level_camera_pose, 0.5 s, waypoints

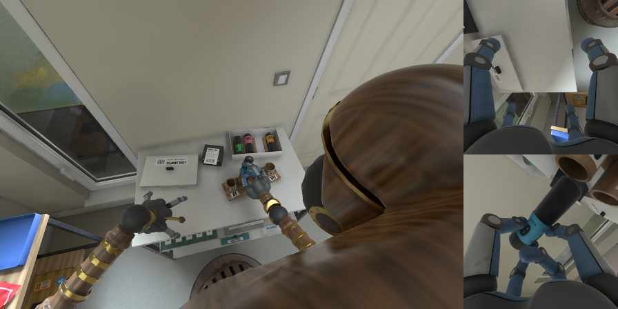R 62 850 495, -49 8 87, -85 -26 -46, 5, tips 0 -51 180, 23 2 179, 0 -26 114, -23 2 179. L -299 849 260, -6 94 33, 61 30 -73, 195, tips 0 110 179, 110 0 179, 0 -110 179, -110 0 179. Base. Camera 1051, 0 83 56, 100 0 0
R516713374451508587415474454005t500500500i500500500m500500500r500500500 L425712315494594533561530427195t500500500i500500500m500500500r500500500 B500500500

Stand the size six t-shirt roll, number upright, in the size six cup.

R514713372451499587413490451000t500506499i500498499r501498500
